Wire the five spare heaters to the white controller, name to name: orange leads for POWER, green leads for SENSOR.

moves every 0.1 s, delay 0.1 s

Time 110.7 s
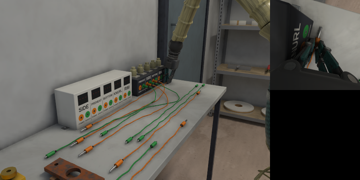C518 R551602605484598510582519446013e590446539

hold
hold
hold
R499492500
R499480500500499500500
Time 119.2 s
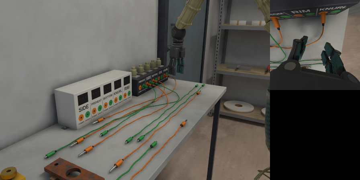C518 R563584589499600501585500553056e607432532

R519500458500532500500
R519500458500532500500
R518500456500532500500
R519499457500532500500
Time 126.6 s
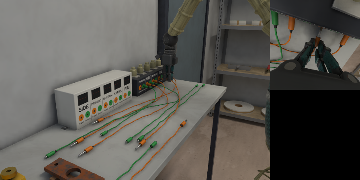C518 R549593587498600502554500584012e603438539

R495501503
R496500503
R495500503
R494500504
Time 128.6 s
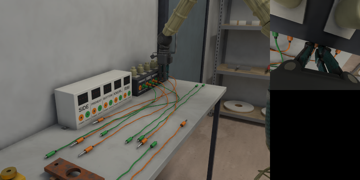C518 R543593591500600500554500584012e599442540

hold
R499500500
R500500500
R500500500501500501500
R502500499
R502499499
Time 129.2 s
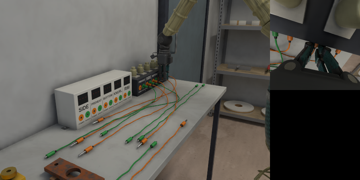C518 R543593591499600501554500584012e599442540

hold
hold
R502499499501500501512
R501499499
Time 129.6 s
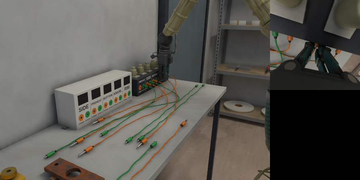C518 R543593591499600501554500584012e599441540

hold
R499498499
R500497499
R501495499
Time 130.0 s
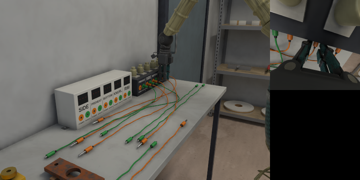C518 R543593591498600502554500584024e600441540

R504488497
R506480495500501500532
R510479494500505500500
R515484494500510500500
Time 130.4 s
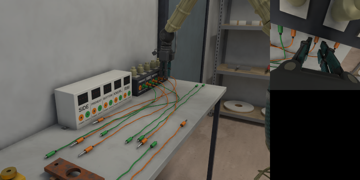C518 R545587589498600502555500583038e602437537

R520492494499518500500
R525498494499524500500
R529500493500529500500
R531499492500532500500
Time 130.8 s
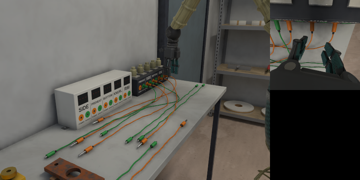C518 R555584587498600501577501563056e605432531

R532499492500533500500
R533500493500533500500
R532500493500533500500
R532499492500532500500
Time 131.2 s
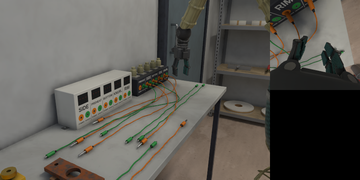C518 R569584584499600502598501518056e604429524

R532499491500532500500
R532500492500532500500
R529501493500530500500
R526502494500526500500
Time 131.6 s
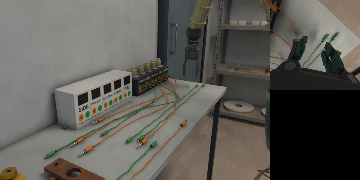C518 R583584582499600502595502470056e603426518

R520507495500520499500
R513512497500513499500
R506515499500507500500
R502515499
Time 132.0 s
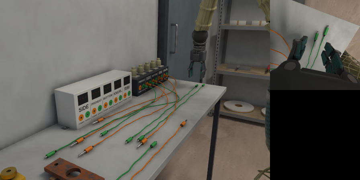C518 R591588580500600502584501445056e601427517

R501511499
R500506499
hold
R500500500
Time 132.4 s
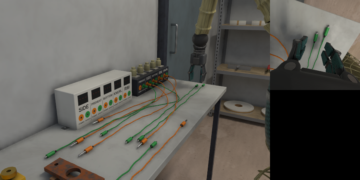C518 R591592580500600502583501445056e600429521

hold
hold
R499508500500499500466
R499517501
R499522501
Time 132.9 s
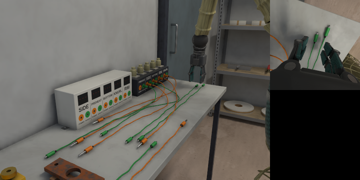C518 R591595580500600502584502445043e600430523

R499522501
R499516500
R500509500
R500504499
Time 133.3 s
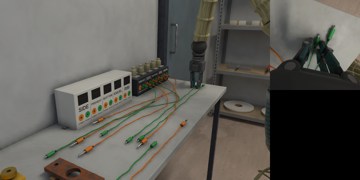C518 R590602581500600502584501445022e598435531

R500504499500500500478
hold
hold
hold
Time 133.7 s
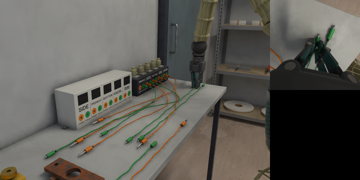C518 R591603581500600501584501445011e598436531

hold
hold
R499493500
R499482500500499500500
R499467499500498500500
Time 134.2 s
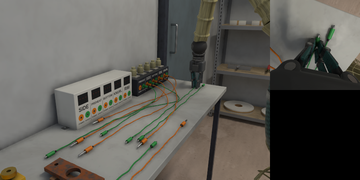C518 R590602581500600502584501445011e599435530

R498459499500496500500
R495464501500491499500
R490476504500485499500
R485489506500477500500
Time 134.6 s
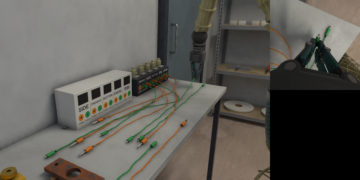C518 R589587581500600502588501452011e601427518

R482497506500470500500
R480499506500467500500
R478500506500466500500
R478500507500466500500
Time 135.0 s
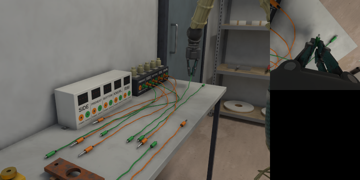C518 R582584583499600502600501492011e606426520

R479500507500466500500
R479499507501466500500
R479500506501466500500
R479500506500468500500
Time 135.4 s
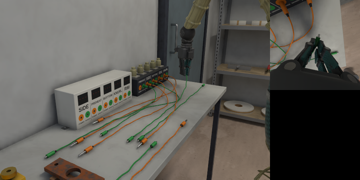C518 R572584586499600502590500543011e610428527

R481501506500470500500
R483504506500475501500
R484509506500482501500
R484518508500490500500
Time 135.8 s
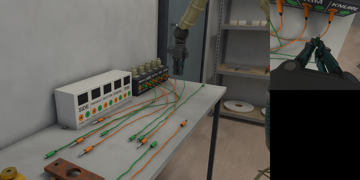C518 R564585589498600501563500578011e614431535

R483523511500496500500
R484517511
R486507509
R491500506501500501500
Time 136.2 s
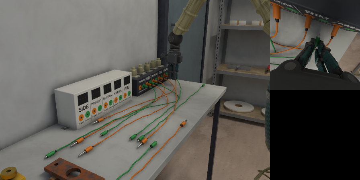C518 R556593593498600500555501584011e609438543

R495499503
R497499501
hold
hold
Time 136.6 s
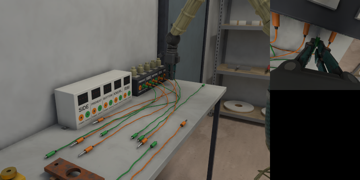C518 R553593595497600501555501584011e607440544

hold
R499499500
R498499501500499499500
R496500502
R495500502
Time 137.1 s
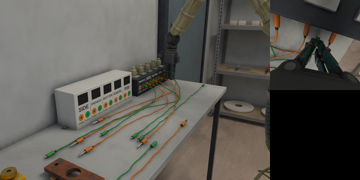C518 R553593595498600501554500584011e607440543

R496499502
R496499503
R495499503
R495500503
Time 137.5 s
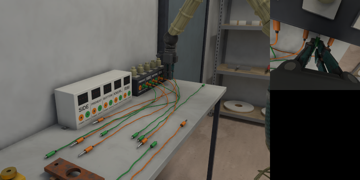C518 R551593596498600501554500584011e605441544

R496500503
R496500503500500500500
R494499503
R493500504
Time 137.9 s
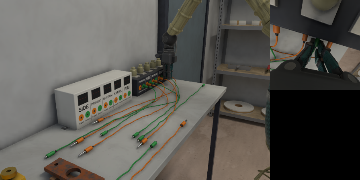C518 R550593597499600501554500584011e604442544

R493500505
R493500505
R492500506
R492501506
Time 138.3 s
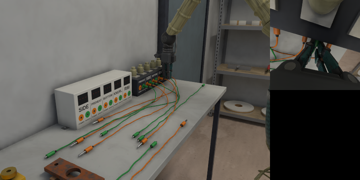C518 R549593597499600500554500584011e604442545

R492500505
R492500505
R491500506
R490500507
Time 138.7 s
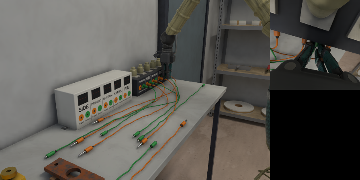C518 R548593598500600500554500584011e603443545

R489500507
R499501500501500500500
R500500500501500501500
hold
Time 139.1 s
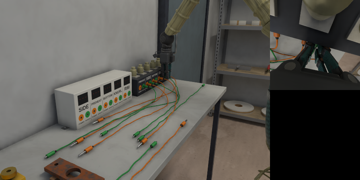C518 R547593598500600500554500584011e602443545

hold
hold
R500500500
R500500500501500501500
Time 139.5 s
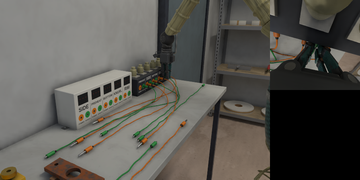C518 R547593598500600500554500584011e603443545

hold
R500499500501500501500
hold
hold
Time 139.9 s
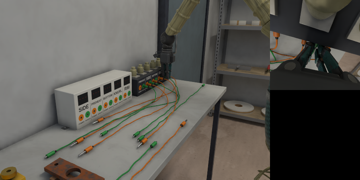C518 R548593598499600501554500584011e603443545

R499499500501500500513
R498499500
hold
R500498499
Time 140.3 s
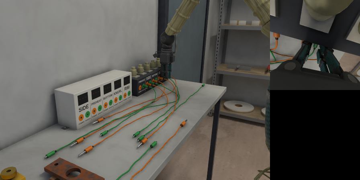C518 R547593598499600501554500584024e603443544

R501497499
R501494498500500500532
R504487497
R507481495500501500500
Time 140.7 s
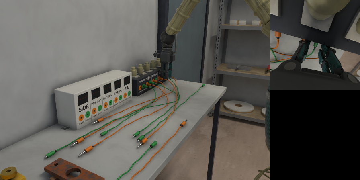C518 R548591598499600501554499584044e603442544

R511480493500505500500
R515484493500510500500
R522492492500517500500
R528497491500524500500
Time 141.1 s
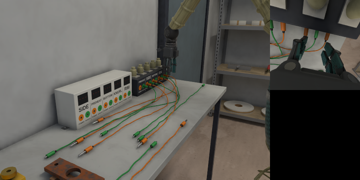C518 R553584596499600501563500578056e608436539

R533499489500529500500
R535499488500532500500
R536499489500533500500
R537500489500533500500
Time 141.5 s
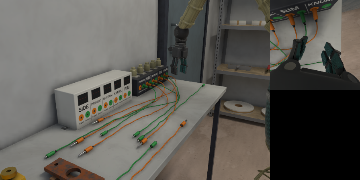C518 R568584592499600502591500542056e608431531

R537500488500533500500
R537500488500532500500
R536499488500532500500
R536499488500532500500
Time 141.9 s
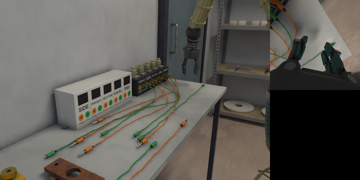C518 R584584587499600502600501494056e608427524

R533500490500530499500
R529502491500526499500
R522507493500520500500
R516512495500514500500
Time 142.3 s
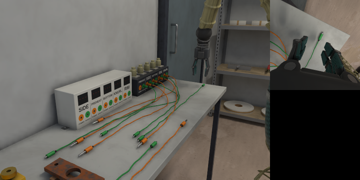C518 R598585584500600502588501453056e607425519

R508515497500507499500
R502515499
R500511500
R500506500
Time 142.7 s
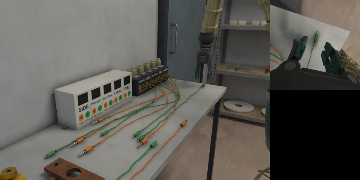C518 R601591583501600502583500445056e606428523

R500502499
hold
hold
R500500500
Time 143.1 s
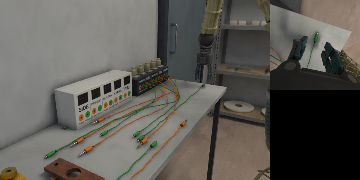C518 R601592583501600502583500445056e605429525

hold
hold
R500507500500500500467
R500516501
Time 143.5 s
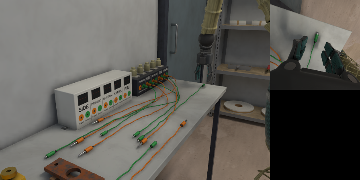C518 R601592583501600502583501445056e605429525

R500523501500499500500
R500523501
R499516500
R500509499
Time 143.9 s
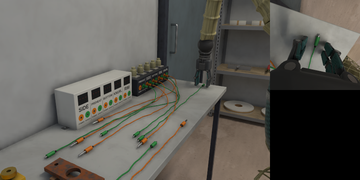C518 R601602583501600502584500446051e605434533

hold
hold
R500503500
R500503500500500500490
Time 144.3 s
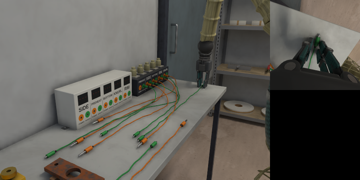C518 R601603583501600502584500446023e605435535

R500503500500500500490
R500503500501500500490
R500502500501500500487
hold
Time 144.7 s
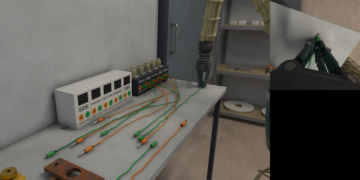C518 R601603583500600501584501446012e605435535

hold
hold
hold
R500492500
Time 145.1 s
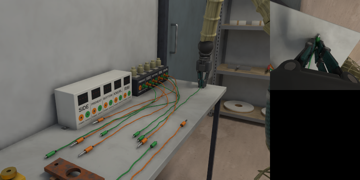C518 R601603583500600502584501446011e605435535

R499481500
R499467500500499500500
R498459500500496500500
R494464503500491499500
